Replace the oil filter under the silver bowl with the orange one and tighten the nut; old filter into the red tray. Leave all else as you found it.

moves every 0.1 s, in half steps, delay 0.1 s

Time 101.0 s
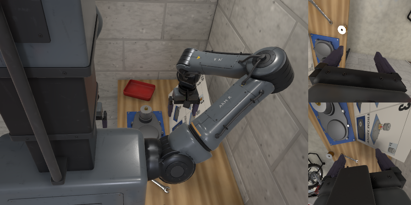C544 R544696436500600500600500509094e581592379 L453696409500600500400500491094e398577385

hold
R500498500 L500498500
R500490500e500490500 L500490500e500490500
R500478500e500478500 L500478500e500478500
R500470500e500468502 L500470500e500468502
R500462500e500462500 L500462500e500462500
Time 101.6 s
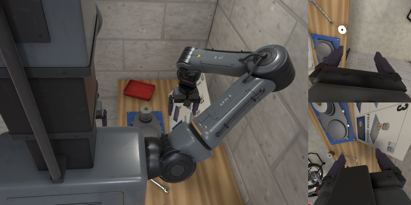C544 R544694436500600500600500509094e581590379 L453694409500600500400500491094e398574385

R500454500e500458498 L500454500e499458496
R500448500e499456496 L502448500e495456493
R500454500e498458498 L500454500e498458498
R500460500e500460500 L500462500e500460500
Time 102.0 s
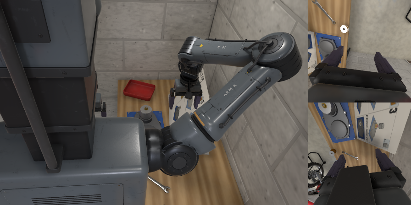C544 R544683436500600500600500509094e581580378 L453683409500600500400500491094e398565384

R500462500e500462500 L500462500e500462500
R500464500e500462500 L500462500e500462500
R500464500e500462502 L500464500e502462502
R500462500e500462502 L500464500e502460502
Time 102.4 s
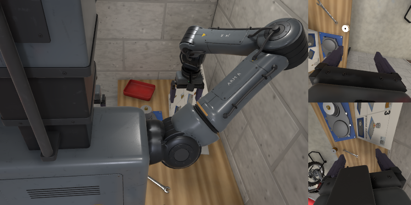C544 R544674436500600500600500509094e581572378 L453674409500600500400500491094e398556384

R500460500e500460500 L500460500e500460500
R500462500e500460500 L500460500e500460500
R500460500e500460500 L500460500e500460500
R500458500e500460500 L500460500e500460500
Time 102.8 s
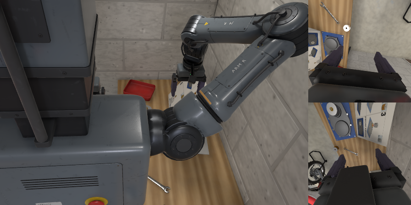C544 R544665436500600500600500509094e581563378 L453666409500600500400500491094e398547384

R500458500e500460500 L500460500e498460500
R500462500e500460500 L500460500e500460500
R500462500e500460502 L500462500e500460500
R500462500e500460502 L500462500e500460500
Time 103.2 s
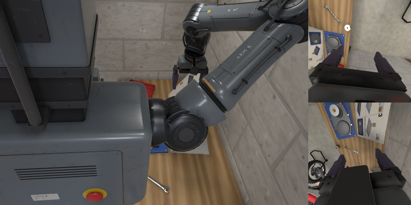C544 R544656436500600500600500509094e581554378 L453656409500600500400500491094e398538384

R500462500e500462500 L500462500e500462500
R500462500e500462500 L500462500e500462500
R500462500e500462500 L500462500e500462500
R500464500e502462502 L500464500e500462502
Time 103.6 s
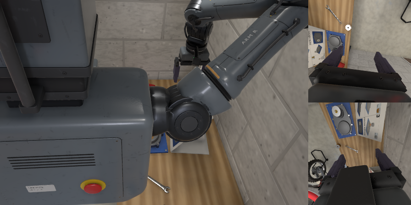C544 R544647436500600500600500509094e581545378 L453648409500600500400500491094e398530384

R500472500e501464506 L500472500e503464507
R500482500e501474506 L500482500e505474507
R500492500 L500492500
hold
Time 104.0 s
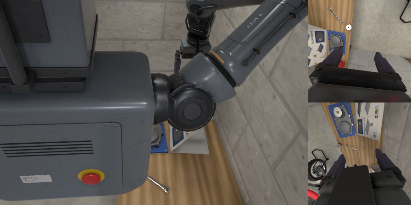C544 R544641436500600500600500509094e581537379 L453642409500600500400500491094e398522385

hold
hold
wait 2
L500500500
L502502500
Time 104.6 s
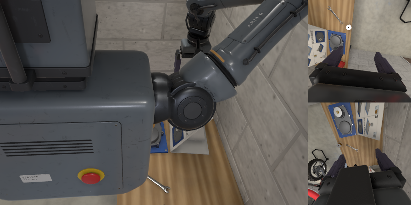C544 R544641436500600500600500509094e581537379 L453641409500600500400500491094e398522385

L504508501502500498500
L506512501503502496500e496508511
L508516503503502496500e495512517
L510518504505502495500e494516521
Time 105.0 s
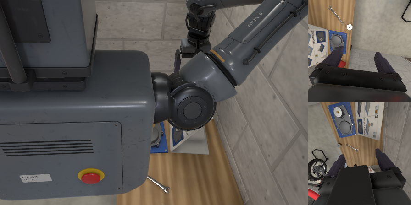C544 R544641436500600500600500509094e581537379 L454643409501600501400501491094e398523387

L511522504507502493500e494520523
L513526504507502493500e496524526
L518530503508504491500e495528530
L520532503510504490500e495534532
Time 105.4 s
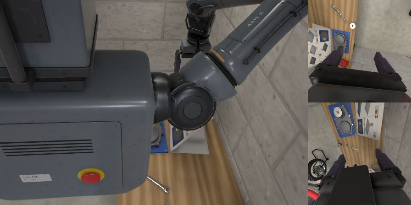C544 R544641436500600500600500509094e581537379 L457649410507600506400507494094e398528392

L522534504510504490500e494538534
L524536500510504488500e494542535
L527534499513504486500e494546537
L527534499515504486500e493552539
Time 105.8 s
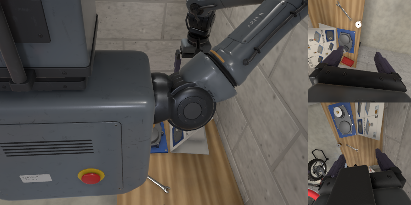C544 R544641436500600500600500509094e581537379 L462657411516598514401517498094e396536400

L529534497515504486500e493558539
L532532493515502484500e493566539
L534528492515502482500e494568535
L534524490518502481500e494572534
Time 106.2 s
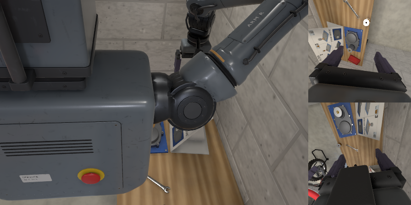C544 R544641436500600500600500509094e581537379 L469664410528593524404528503094e395549409

L535520488520502479500e493578531
L535514486520500479500e495582528
L533510483520498479500e496588524
L534502481520498477500e495594519
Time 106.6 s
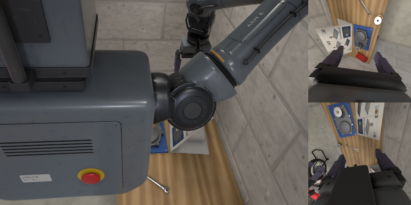C544 R544641436500600500600500509094e581537379 L477668407542583536410542508094e394567415

L536494482519496475500e490598512
L542484479514490468500e491598507
L557470477501478458500e496602501
L576452485482462442500e493606493
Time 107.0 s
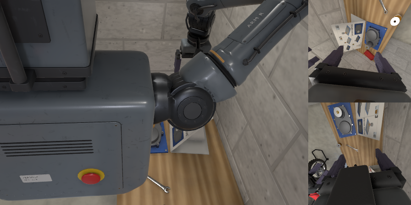C544 R544641436500600500600500509094e581537379 L486666402556567548421560508094e392588419

L587434499460448428500e490604488
L582420518443438417500e486600477
L568414542436434412500e481594468
L546418563432430413500e487588469
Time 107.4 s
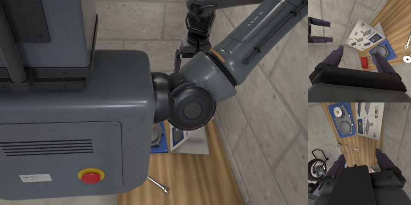C544 R544641436500600500600500509094e581537379 L504651404567549555472586457094e390612415

L518428582432428413500e487582459
L496446595430426415500e483574456
L478480592427430416500e484570451
L478514577423438416500e480562450
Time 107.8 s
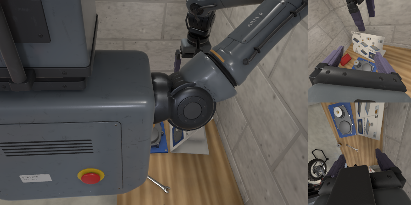C544 R544641436500600500600500509094e581537379 L506639422561541567553541426094e387635405

L484544556423448416500e479560444
L492558537425456418500e480556440
L494568525430460421500e480552438
L490572521434460426500e481550434
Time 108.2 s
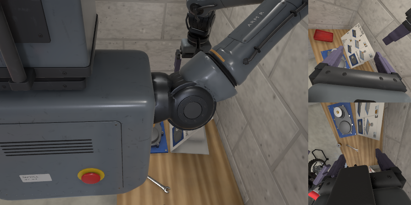C544 R544641436500600500600500509094e581537379 L503649433562544565578458454094e384651391

L482576519435458428500e486548429
L476578524437456432500e492544428
L468592531436448438500e505542426
L458608541434438446500
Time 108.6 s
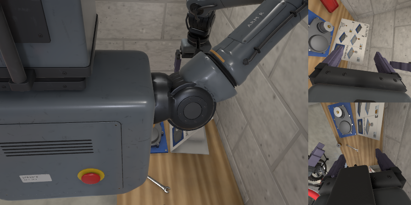C544 R544641436500600500600500509094e581537379 L499667439563543564547413512094e381661375

L450626544432432458500
L437646536430428470500
L422654519431430486500e564530434
L413636499438446506500e562520446
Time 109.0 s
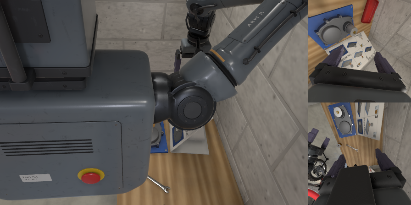C544 R544641436500600500600500509094e581537379 L486697447542563566499428569094e389670359

L415598485450468520500e548510470
L422562482461488528500e533504487
L432538480465500526500e525502496
L441524480469506525500e520500501
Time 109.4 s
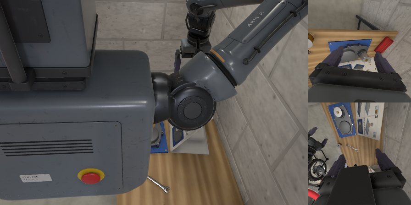C544 R544641436500600500600500509094e581537379 L468717444519588545491456590094e400673350

L445518478472508522500
L451514475473510518500
L456510474473510514500
L462508473476508510500
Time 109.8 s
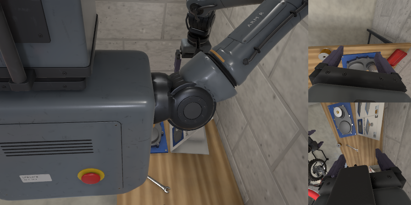C544 R544641436500600500600500509094e581537379 L457721440508596526501474597094e404673349

L466508474478508508500
L470506476481506507500
L477502480483506505500
L483502483487506504500
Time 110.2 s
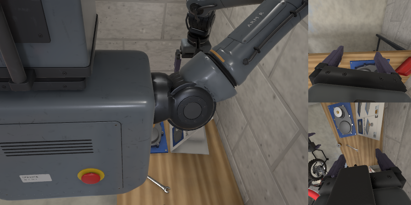C544 R544641436500600500600500509094e581537379 L449723434502600507509493599094e407673349

L486502487491504505500
L492500490493502503500
L496500497
L498500500498500500500
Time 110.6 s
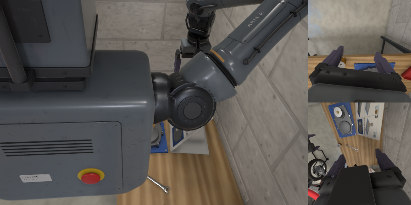C544 R544641436500600500600500509094e581537379 L446723431500600501512499599094e408673349

hold
hold
hold
B501501497
B504504491
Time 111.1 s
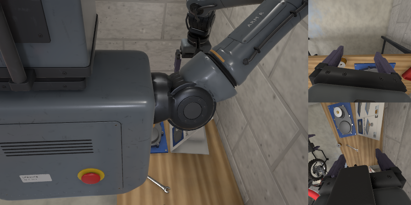C544 R544641436500600500600500509094e581537379 L446723431500600500512500599094e408673349

L500500500 B509509482
B513514472
B517518463
B521521455
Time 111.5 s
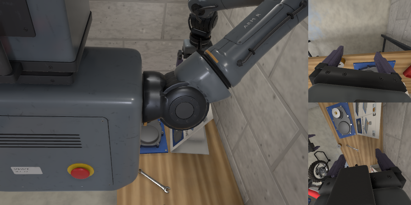C544 R546641434500600500600500502094e580537376 L448723436500600500519500598094e405673355

B525524448
B528527441
B530530435
B533532431
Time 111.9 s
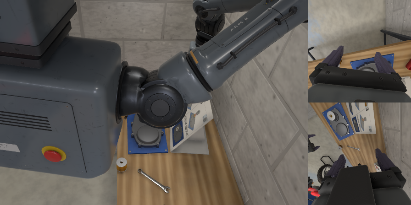C544 R550641430500600500599500488094e575537367 L453723446500600500533500595094e399673374

B535533427
B537534423
B538535422
B538536422
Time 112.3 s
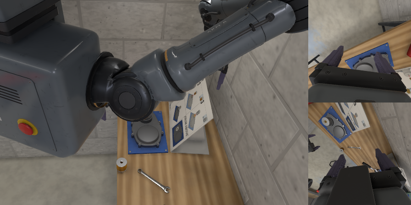C544 R556641422500600500593500463094e565537355 L466723462500600500556500583094e395673402

B537535422
B536534423
B535533426
B534532430
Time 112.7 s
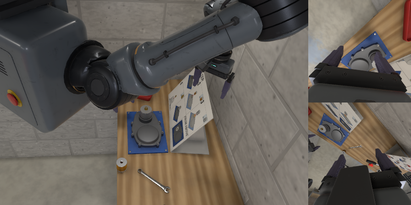C544 R559641413500600500581500442094e551537346 L481723473500600500574500567094e398673432

B531530435
B528527441
B525524447
B521521454
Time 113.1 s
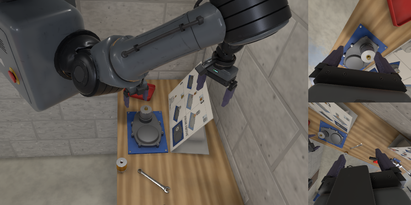C544 R560641406500600500570500428094e539537341 L494723479500600500585500553094e406673457

B517518463
B513514472
B509509480
B505505489
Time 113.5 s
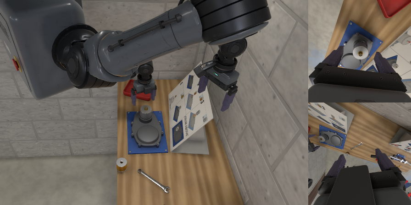C544 R559641401500600500560500420094e531537340 L504723482500600500591500542094e414673470

hold
hold
hold
hold
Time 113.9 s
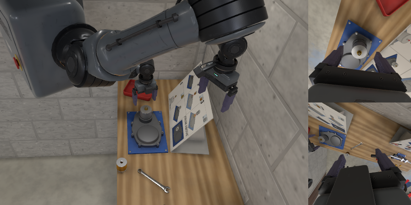C544 R559641400500600500559500419094e530537339 L505723482500600500591500541094e415673472

hold
hold
Re510518490
Re517532483
R500504500502500500476e515532482
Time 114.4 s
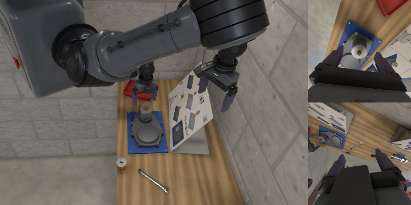C544 R559641400500600500559500419094e530539338 L505723482500600500591500541094e415673472

R502514502506498499500e509526483
R503528505510494500500e508528479
R505542507514490498500e511540471
R507556509521490497500e511554459
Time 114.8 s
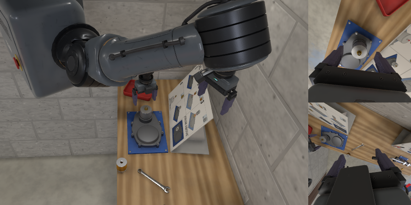C544 R560644401500600504561504421094e533545334 L505723482500600500591500541094e415673472

R504574513527490495500
R502586514532490493500
R495590515534494490500
R491594517533500485500
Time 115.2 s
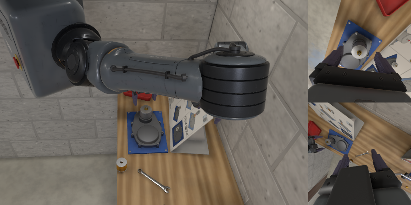C544 R561662404503596527568518429070e535561324 L505723482500600500591500541094e415673472

R483594513531504485500
R478594510527510484500
R471594505521516483500e440646439
R464590496515522482500e415660443
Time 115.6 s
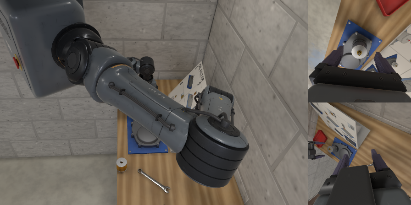C544 R557683406516587546567525430070e530585311 L505723482500600500591500541094e415673472

R450584493508526487500e411634460
R445580480499530492500
R439574477495530495500
R429570474490530500500
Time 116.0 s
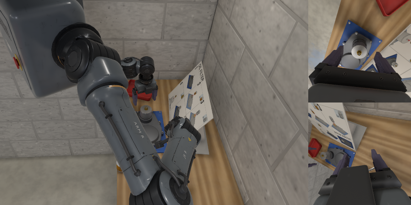C544 R546702404533583544553522418070e512615301 L505723482500600500591500541094e415673472

R422562472487528506500
R415556473484526511500
R409548474481524515500
R404540479481522517500
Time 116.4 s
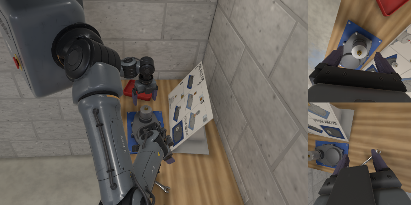C544 R528716398535590527533515407070e495630301 L505723482500600500591500541094e415673472

R399532483482520521500
R401526487483516526500 L500502498500498500460
R408518492485512526500 L503506496500494500460
R414512495486512524500 L505508495500492500460
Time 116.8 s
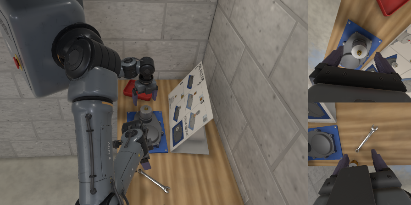C544 R506722394521597511518507402070e481640304 L505723482500600500591500542094e415673472

R421506497488510522500 L508514489500486500500
R429502500490508521500 L511522482500478500460
R441500500493506517500e366522580 L509522481500478500460
R457500503496504513500e401512570 L506518489500484500470
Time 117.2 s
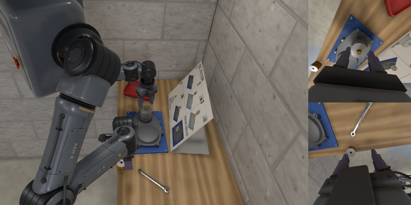C544 R489723394505600502510501401070e447651317 L507727479500600500585500553047e416673472

R473500503496502510500e439502546 L505516495
Re479500519 L503518496500498500500
L502516498
hold
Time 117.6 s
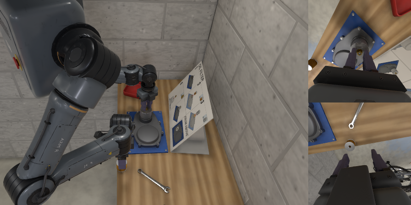C544 R484723394500600500509500400070e433652328 L508731478499600500582501558024e417673472

hold
L500500500500500500476
hold
hold
hold
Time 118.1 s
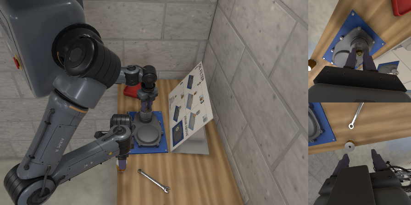C544 R484723394500600500509500400070e433652328 L508732478500600500582500558024e417673472

hold
hold
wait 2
L500500500500464498500
L500500500500428498500
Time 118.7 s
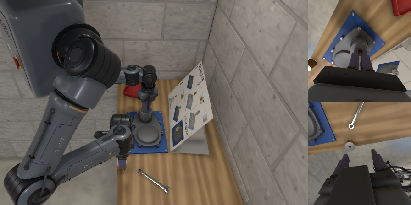C544 R484723394500600500509500400070e433652328 L508732478499600500582501558012e417673472

L500500500500408500500
L500498500500398500500
L500498500500394500500
L500498500500392500500
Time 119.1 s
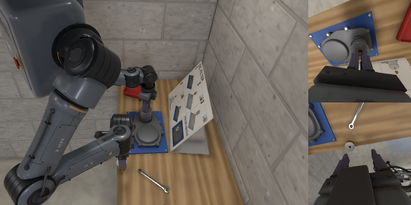C544 R484723394500600500509500400070e433652328 L508732478500600500538500593012e418673472

L500498500500392502500
L500498500500394502500
L500498500500394500500
L500498498500392500500
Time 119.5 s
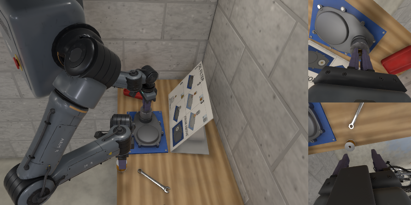C544 R484723394500600500509500400070e433652328 L508732478500600500448500585012e421672472

L500498498500392500500
L500498498500394500500
L500498498500394500500e519494493
L500498498500394500500e507498497
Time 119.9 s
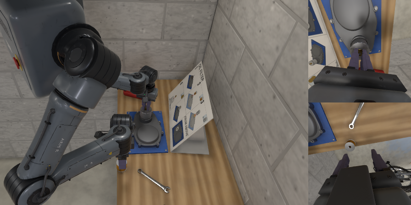C544 R484723394500600500509500400070e433652328 L507732478500600500402500519012e426670470

L500498498500394500500e500500502
L502498498500392500500e502500500
L502498498500392500500e502500500
L502498498500392500500e500500500
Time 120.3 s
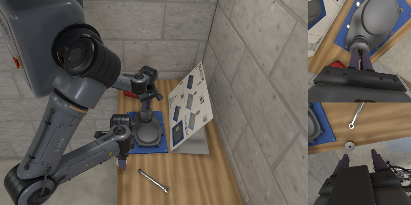C544 R484723395500600500509500400070e433652328 L507731478500600500420500440012e427670470

L502498498500392500500e500500502
L502498498500392500500e502500500
L502498498500394500500e504500501
L502498498500394500500e502500500
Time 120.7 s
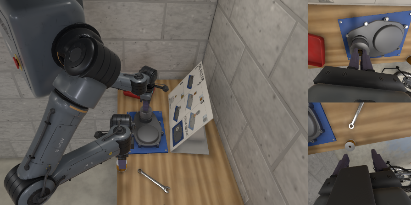C544 R484723394500600500509500400070e434652327 L507731478500600500491500400012e427670470

L502498500500404500500e500500502
L502498500500420500510e502500500
L502498500500452500509
hold
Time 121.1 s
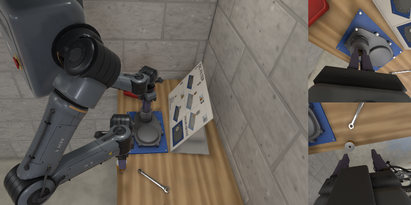C544 R484723394500600500509500400070e433652328 L507731478500600500559500420012e427670470

L502498500500498500500
hold
hold
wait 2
L500500500500536500500
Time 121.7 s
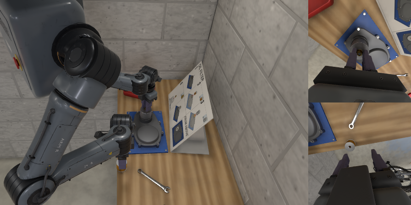C544 R484723394500600500509500400070e433652328 L508731478500600500565500424021e428670470

L500500500500574500500
L500502500500594500500
L500502500500604500500
L500500500498606500500
